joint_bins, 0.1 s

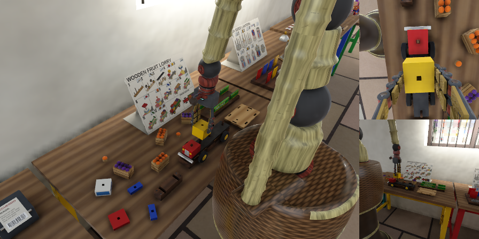R joints 2 10 43 115 -2 12 73, 409 -14 164, 0 -1 -100, 96 28 0, 57. Torso joints 384. Base. Camera -237 570 871, 64 -46 -62, -55 -83 4

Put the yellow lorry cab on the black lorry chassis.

128 132 130 125 127 124 129 95 128 128 128 128
